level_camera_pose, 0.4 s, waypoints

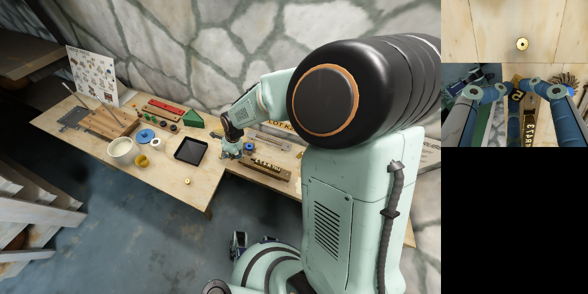R 49 615 348, 1 100 3, 81 -3 59, 14, tips 0 -11 144, 15 7 145, -17 8 145. Base. Camera 717, 0 84 54, 100 0 0
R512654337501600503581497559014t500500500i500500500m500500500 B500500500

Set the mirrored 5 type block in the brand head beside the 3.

R531649337502600506600498492000t500509495i482492490m518492490
